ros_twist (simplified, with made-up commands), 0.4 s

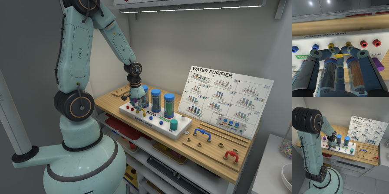R 202 -264 85, 7 -7 -100, 99 11 6, 10, tips 0 -11 145, 10 5 145, -15 9 146. Base. Camera -599 -226 591, 87 -9 -48, -13 -99 -5

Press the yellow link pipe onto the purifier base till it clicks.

twist: {linear: {x: -0.001, y: -0.001, z: -0.018}, angular: {x: 0.00, y: 0.00, z: 0.00}}
gripper: {position: 0.000}
thumb: {thumb_x: 0.000, thumb_y: 0.011, thumb_z: -0.005}
index: {index_x: -0.015, index_y: -0.007, index_z: -0.010}
middle: {middle_x: 0.016, middle_y: -0.009, middle_z: -0.015}
cmd_vel: {linear: {x: 0.000, y: 0.000}, angular: {z: 0.000}}
